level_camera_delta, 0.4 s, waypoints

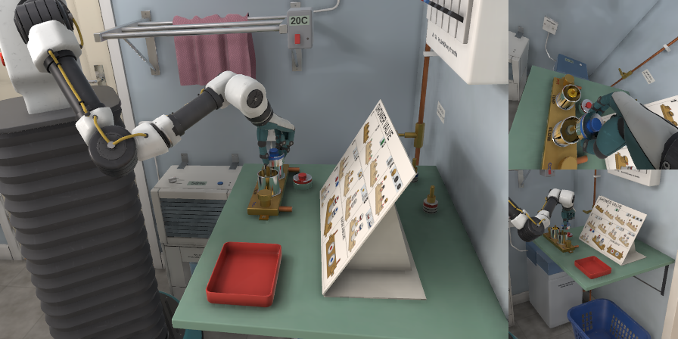R 21 460 1052, 0 100 0, 66 0 75, 45, tips 15 16 124, 24 74 125, 7 76 125, -10 40 60, -21 40 54. Base. Camera 592, -3 43 90, 100 7 0

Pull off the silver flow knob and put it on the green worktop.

R555532483500500500485t502523496i499488498m500487496r500501497l500501498 B500500500
